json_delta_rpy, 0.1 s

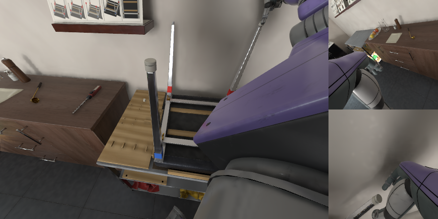R 212 -805 477, -16 -14 -98, 7 -99 13, 30, tips 15 15 124, 16 78 125, 6 43 74, -10 41 66. L 435 407 592, 0 0 -100, -100 0 0, 96, tips 15 12 123, 21 -106 124, 4 -106 125, -13 -107 122. Base. Head -50 45. Camera 150 -62 533, 45 -54 -71, -77 -64 0

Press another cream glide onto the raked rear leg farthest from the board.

{"right": {"position": {"x": 0.2, "y": 5.8, "z": 2.4}, "grip": 0.32}}
